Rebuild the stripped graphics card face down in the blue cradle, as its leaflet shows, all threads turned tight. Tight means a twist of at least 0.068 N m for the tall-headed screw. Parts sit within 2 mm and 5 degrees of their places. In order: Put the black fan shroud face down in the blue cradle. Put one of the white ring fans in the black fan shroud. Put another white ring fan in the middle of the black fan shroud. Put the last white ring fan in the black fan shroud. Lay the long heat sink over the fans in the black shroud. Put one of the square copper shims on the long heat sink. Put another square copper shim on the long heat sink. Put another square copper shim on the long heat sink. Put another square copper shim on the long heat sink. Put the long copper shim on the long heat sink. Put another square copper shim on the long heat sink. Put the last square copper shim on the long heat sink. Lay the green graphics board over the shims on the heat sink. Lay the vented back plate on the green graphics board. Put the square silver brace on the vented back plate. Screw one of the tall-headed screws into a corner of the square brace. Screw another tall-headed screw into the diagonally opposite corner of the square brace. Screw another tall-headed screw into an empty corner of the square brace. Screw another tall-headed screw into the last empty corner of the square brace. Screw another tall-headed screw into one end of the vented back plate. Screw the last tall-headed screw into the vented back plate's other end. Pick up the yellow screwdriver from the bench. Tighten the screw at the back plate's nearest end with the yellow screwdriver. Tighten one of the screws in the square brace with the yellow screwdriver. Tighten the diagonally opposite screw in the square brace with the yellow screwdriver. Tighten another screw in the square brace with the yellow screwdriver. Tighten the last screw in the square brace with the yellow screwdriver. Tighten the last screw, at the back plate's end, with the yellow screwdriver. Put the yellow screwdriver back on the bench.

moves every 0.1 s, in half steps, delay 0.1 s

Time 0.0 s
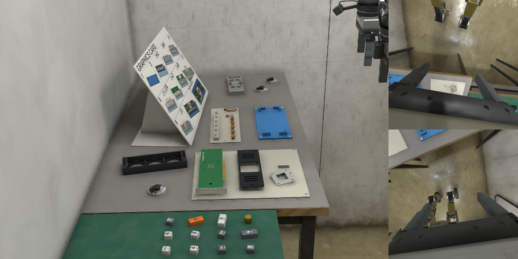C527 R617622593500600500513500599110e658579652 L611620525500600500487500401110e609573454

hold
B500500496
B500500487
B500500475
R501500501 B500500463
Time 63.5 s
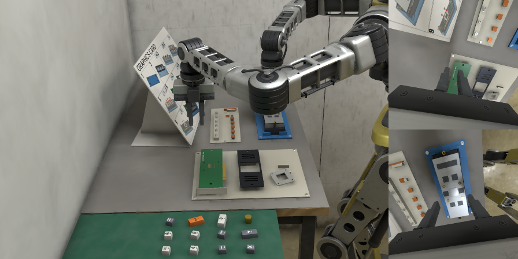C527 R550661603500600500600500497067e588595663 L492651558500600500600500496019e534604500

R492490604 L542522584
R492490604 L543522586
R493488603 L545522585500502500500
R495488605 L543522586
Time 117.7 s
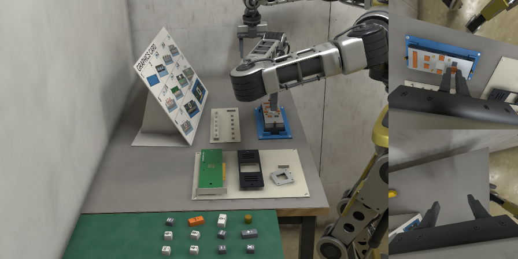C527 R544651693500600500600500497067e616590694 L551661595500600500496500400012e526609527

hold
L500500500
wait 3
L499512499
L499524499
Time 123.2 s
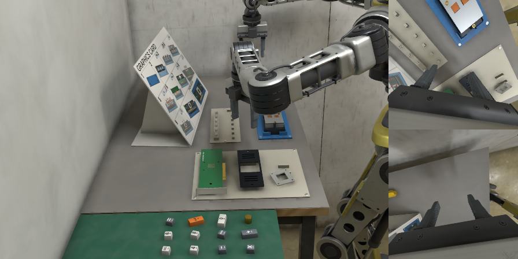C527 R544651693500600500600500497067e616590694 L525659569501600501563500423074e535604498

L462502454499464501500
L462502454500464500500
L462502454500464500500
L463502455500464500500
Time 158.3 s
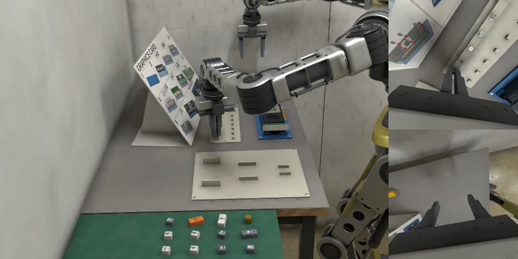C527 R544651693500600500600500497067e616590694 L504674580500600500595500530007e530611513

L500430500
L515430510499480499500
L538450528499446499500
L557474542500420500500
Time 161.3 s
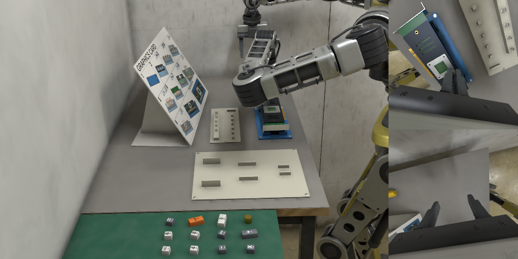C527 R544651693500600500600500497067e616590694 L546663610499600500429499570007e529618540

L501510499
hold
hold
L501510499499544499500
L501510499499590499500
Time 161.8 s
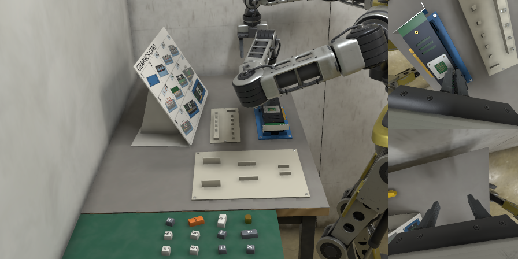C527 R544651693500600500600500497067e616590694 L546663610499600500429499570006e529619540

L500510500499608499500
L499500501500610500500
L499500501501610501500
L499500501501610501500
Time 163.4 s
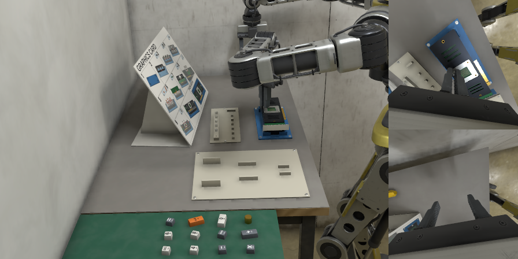C527 R544651693500600500600500497067e616590694 L546665609500600500557500418007e526606540

L501500501499608501500
L501500501500610500500
L501500501499610499500
L501500501499610499500
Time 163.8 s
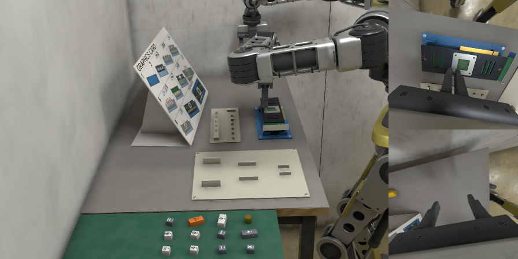C527 R544651693500600500600500497067e616590694 L546665609499600500478500402007e525604541

L501500501500610500500
L501500501500610500500
L500500500499608501500
L500500500500602500500
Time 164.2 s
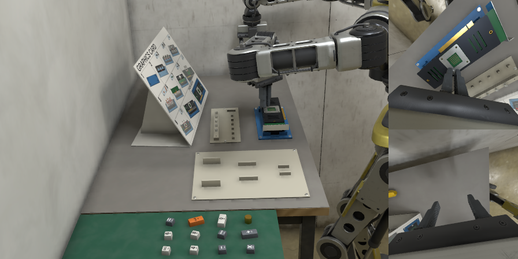C527 R544651693500600500600500497067e616590694 L546665610500600500419500442007e525602541

L500500500500564500500
L500500500500522500500
hold
hold
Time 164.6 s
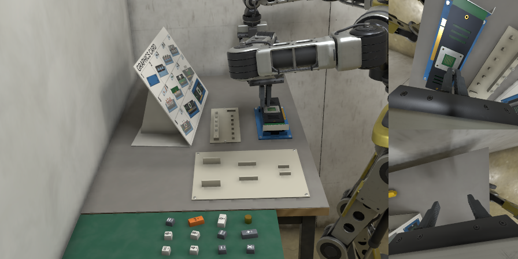C527 R544651693500600500600500497067e616590694 L546665610500600500401500487007e525601541

L500500500500500500510
L501500499500492500506
L501500499500454500500
L500500500500414500500
L500500500500394500500
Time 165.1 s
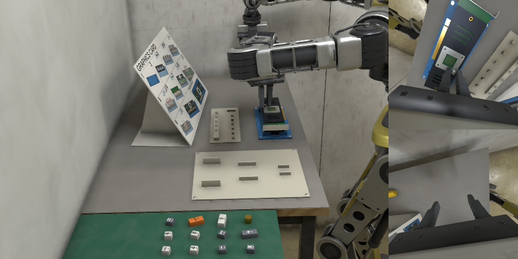C527 R544651693500600500600500497067e616590694 L546665609500600500404500472013e525601541

L500500500500390500500
L500500500500390500500
L500500500500392500500
L500500500501392501500e500504497
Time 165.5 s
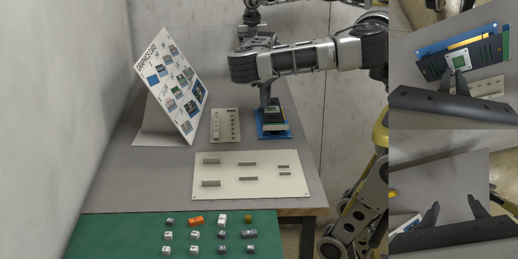C527 R544651693500600500600500497067e616590694 L546665609499600500454499411013e525604541

L500500500503390500500
L500500500501390499500
L500500500500390500500
L500500500500390500500
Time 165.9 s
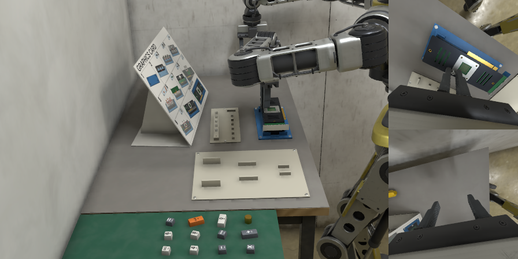C527 R544651693500600500600500497067e616590694 L546665609500600500534500406013e526605540

L501500499500392500500
L499500499501392501500
L500500500501390501500
L500500500501390499500
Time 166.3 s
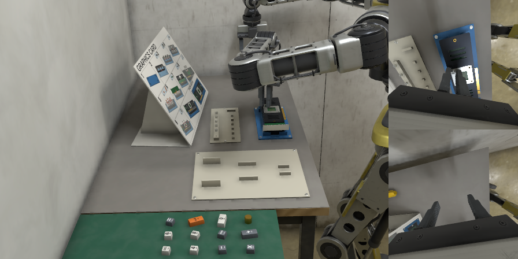C527 R544651693500600500600500497067e616590694 L546665609499600500592501461013e526608540

L500500500501390499500
L500502500500390500500e501508499
L500500500501392501500
L500500500501392501500
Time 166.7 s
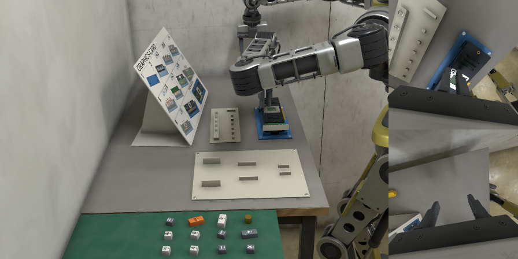C527 R544651693500600500600500497067e616590694 L546665609500600500591500541013e527611540

L500500500500390500500
L500500500500390500500
L500500500500390500500
L500500500501392499500
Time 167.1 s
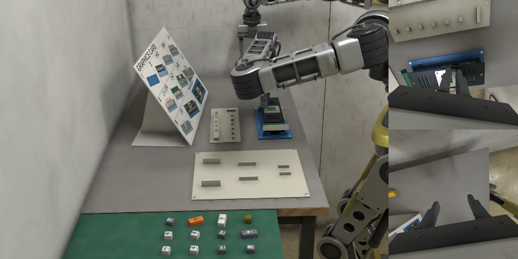C527 R544651693500600500600500497067e616590694 L546665609499600500531501595013e527614540

L500500500501392499500
L500500500500390500500
L500500500500398500500
L500502500500436500500
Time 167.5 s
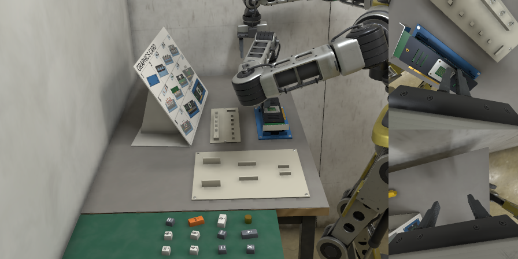C527 R544651693500600500600500497067e616590694 L546665609500600500461500592013e529618540

hold
L500500500
L500498500500500500500
hold
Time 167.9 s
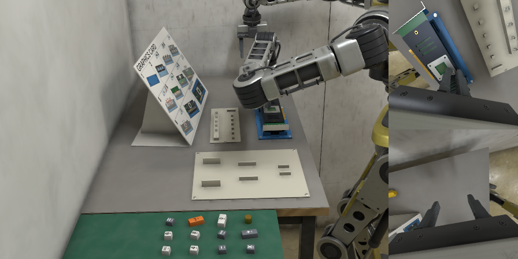C527 R544651693500600500600500497067e616590694 L546665609500600500429500571013e529619540

L500500500500508500487
L500500500500546500500
L500502500499586501500
L500500500499606501500
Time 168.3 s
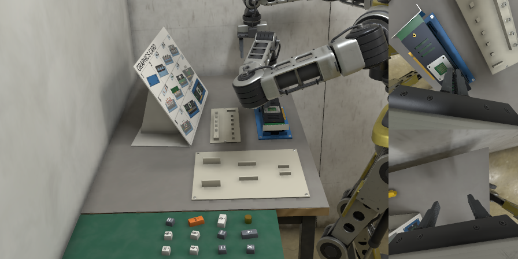C527 R544651693500600500600500497067e616590694 L546665609500600500440500580006e529619540

L500500500500610500500
L500500500500608500500
L500500500500608500500
L500500500499610499500e493478501
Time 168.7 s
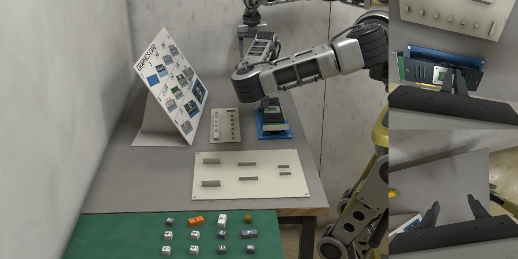C527 R544651693500600500600500497067e616590694 L546665609500600500506500600007e528615540

L500500500499610501500
L500500500499608501500
L500500500500608500500
L500500500500610500500
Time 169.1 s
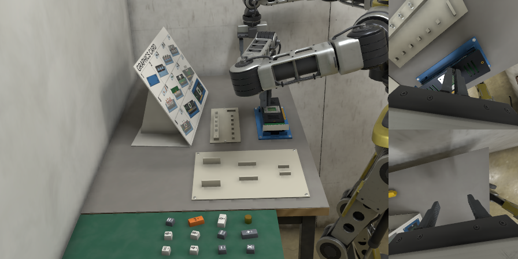C527 R544651693500600500600500497067e616590694 L546665609499600500583501555007e527611540

L500500500499610501500
L500500500499610501500
L500500500500610500500
L500500500499608499500
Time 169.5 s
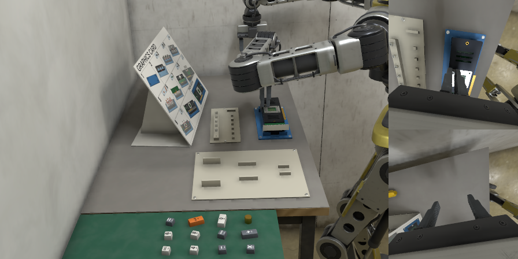C527 R544651693500600500600500497067e616590694 L546665609499600500597501476007e526608540

L500500500497608500500
L500500500499610501500
L500500500500610500500
L500500500500608500500
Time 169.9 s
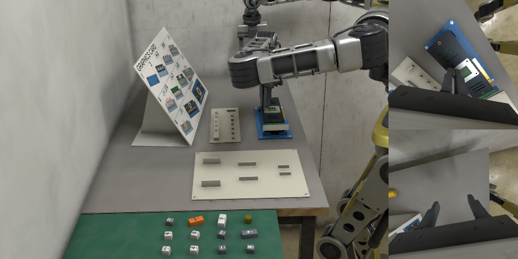C527 R544651693500600500600500497067e616590694 L546665609499600500557500418007e526606541

L500500500500608500500
L500500500497610500500
L500500500497610500500e498484504
L500500500500610500500
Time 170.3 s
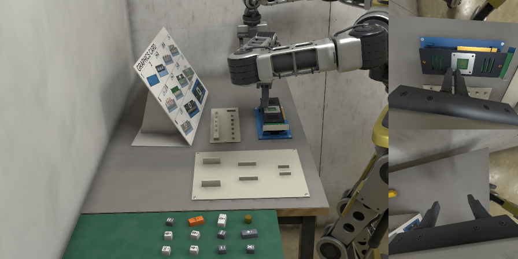C527 R544651693500600500600500497067e616590694 L546665609499600500469500405007e525604541

L500500500500608500500
L500500500499608501500
L500500500499602501500
L500500500500564500500
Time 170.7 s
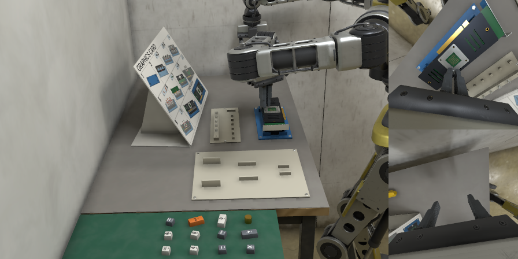C527 R544651693500600500600500497067e616590694 L546665609500600500414500449007e525601541

L500500500500522500500
hold
hold
L500500500500500500510
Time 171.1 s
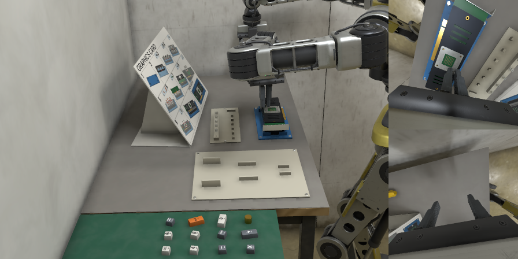C527 R544651693500600500600500497067e616590694 L546665609500600500401500485007e525601541

L500500500500500500506
hold
hold
L500500500500476500500
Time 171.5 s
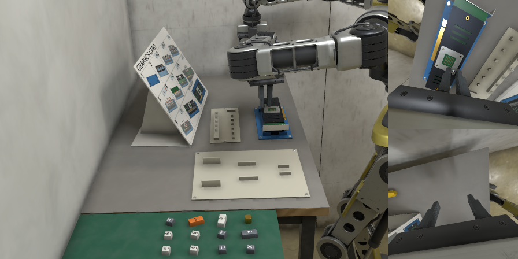C527 R544651693500600500600500497067e616590694 L546665609500600500401500485013e525601541

L500500500500432500500
L500500500500402500500
L500500500500392500500
L500500500500390500500
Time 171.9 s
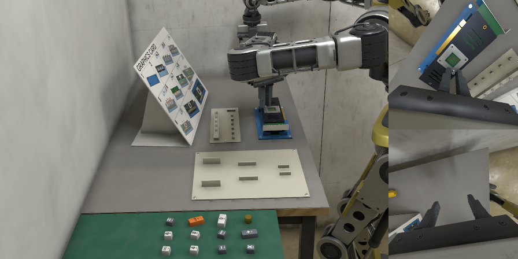C527 R544651693500600500600500497067e616590694 L546665609499600500411499454013e525602541

L500500500501390499500e501506501
L500500500503392500500
L500500500501392501500
L500500500500390500500
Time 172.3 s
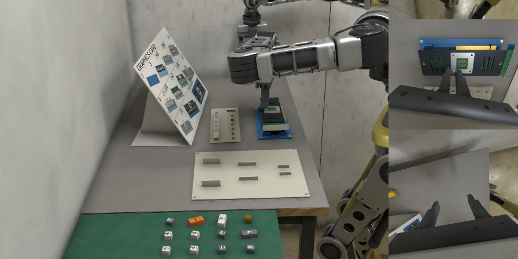C527 R544651693500600500600500497067e616590694 L546665609499600500483500401013e525604541

L500500500500390500500
L500500500501392499500
L500500500501392499500
L500500500500390500500
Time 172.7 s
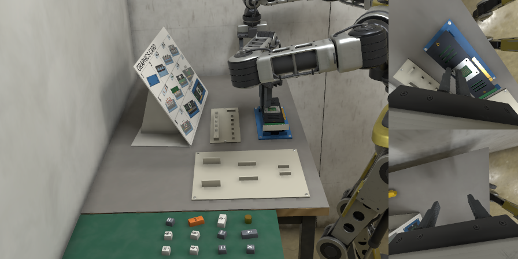C527 R544651693500600500600500497067e616590694 L546665609500600500561500421013e526606540

L500500500501390501500
L500502500501390501500
L500500500500392500500e501506501
L500500500500392500500
